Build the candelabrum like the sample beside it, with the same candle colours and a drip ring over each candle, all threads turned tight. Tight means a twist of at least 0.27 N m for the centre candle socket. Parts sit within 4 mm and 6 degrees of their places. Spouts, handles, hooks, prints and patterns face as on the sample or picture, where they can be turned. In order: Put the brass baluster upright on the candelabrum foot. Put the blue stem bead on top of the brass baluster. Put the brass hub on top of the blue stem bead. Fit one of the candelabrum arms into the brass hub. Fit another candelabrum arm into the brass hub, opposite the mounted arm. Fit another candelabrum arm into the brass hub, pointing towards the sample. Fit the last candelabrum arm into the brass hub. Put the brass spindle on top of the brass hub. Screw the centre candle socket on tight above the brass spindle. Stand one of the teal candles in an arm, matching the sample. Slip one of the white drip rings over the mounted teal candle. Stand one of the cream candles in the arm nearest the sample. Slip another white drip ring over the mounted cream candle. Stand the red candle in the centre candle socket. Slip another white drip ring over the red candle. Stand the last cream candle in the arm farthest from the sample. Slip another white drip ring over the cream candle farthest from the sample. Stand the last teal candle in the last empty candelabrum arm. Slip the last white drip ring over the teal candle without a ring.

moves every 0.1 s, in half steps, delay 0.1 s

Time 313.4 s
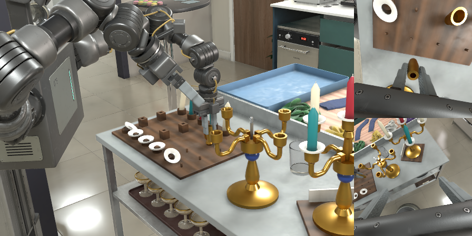C523 R502594507556578528535508407110e426555440 L519686658500600500584500554025e478592696

L537398463500502500500e512440454
L539396464500502500500e510434447
L537396463e506426441
L537398463500502500500e503428436
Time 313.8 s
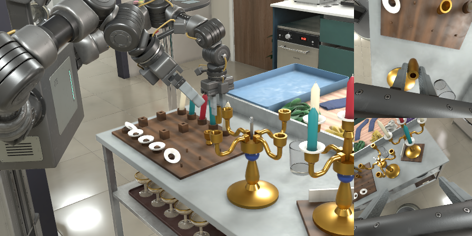C523 R502594507556578528535508407110e426555440 L527665650500600500585500552025e480579687

L539398464e503434430
L537400461e502438421
L539406447500502500500e503442404
L541420435e507458391
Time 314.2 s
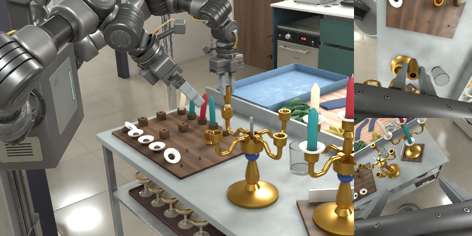C523 R502594507556578528535508407110e426555440 L535644642500600500586501551025e480565672

L541444414501502498500
L539470401501502498500
L536498392502502501500
L532514393500502500500e513536370
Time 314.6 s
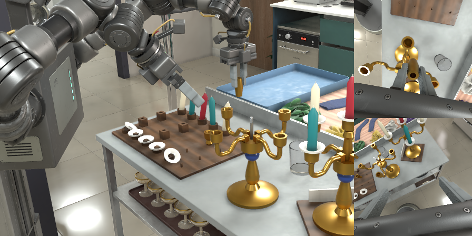C523 R502594507556578528535508407110e426555440 L543633624500600500587500550025e482560648

L527522401500502500500e504538388
L522522417
L512526447
L507530477
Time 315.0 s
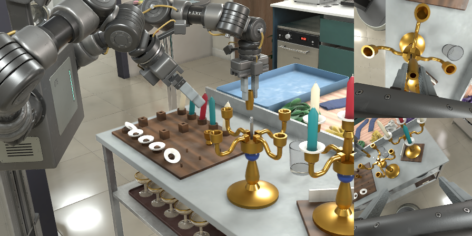C523 R502594506556578528535508407110e426555440 L548638604499600500587501549025e484569623

L503520497
L501508503
hold
hold
